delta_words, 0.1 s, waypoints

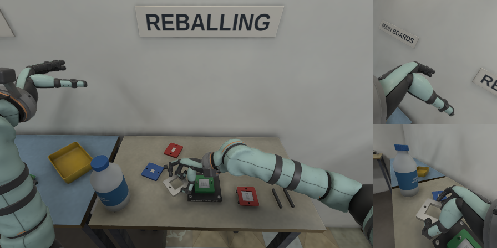R -34 482 301, -52 76 -39, -60 0 80, 32, tips 13 9 92, 13 71 92, 5 36 54. L -260 177 388, 62 19 76, 74 17 -65, 81, tips 13 10 103, 18 -89 104, 3 -89 105. Base. Camera 550, 0 64 77, 100 0 0

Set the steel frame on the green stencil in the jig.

R right 27 away 9 cw 12 close 14t500511498i500489498m500501499 L left 1 tipaway 0 B500500500
